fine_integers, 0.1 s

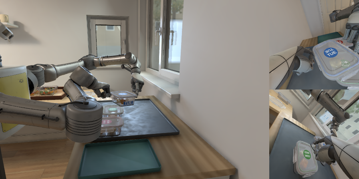R 496 173 127, 27 14 -95, 49 83 26, 0, tips 27 85 102, 33 122 130, 5 43 70, -11 40 63. L 662 287 136, -27 -14 -95, -42 91 -2, 0, tips 27 -85 102, 31 -119 131, 6 -43 70, -11 -40 63. Base. Camera 578 -747 402, 9 97 -22, 100 -9 0
49632,17258,12659,7853,27894,3118,0,2717,8507,10194,3330,12187,13012,538,4350,6963,-1060,4021,6336,66152,28713,13595,6035,-27778,1179,0,2722,-8539,10191,3137,-11924,13073,550,-4317,7020,-1087,-4046,6350,0,0,0

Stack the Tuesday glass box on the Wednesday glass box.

46969,18722,13136,9277,27195,2597,0,2722,8583,10172,2622,12570,12787,551,4325,6869,-1045,4040,6383,64143,27317,13986,3323,-28157,718,0,2753,-8530,10199,3672,-11377,13229,628,-4284,6904,-1085,-4048,6342,1,0,4
